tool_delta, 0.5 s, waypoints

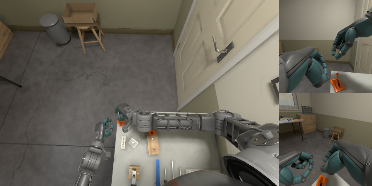R -126 727 142, -46 87 -17, -42 -4 91, 6, tips 15 32 124, 16 61 125, 6 44 74, -10 40 66. L -161 772 109, 47 73 51, 37 36 -86, 0, tips 18 -38 106, 20 -51 108, 6 -45 66, -10 -41 59. Base. Camera 844, 0 93 36, 100 0 0

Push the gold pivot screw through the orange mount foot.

R485475542504502503500t500500500i499500500m500500500r500500500 L466516540500501497500t501497499i500504497m500500499r500499499 B500500500
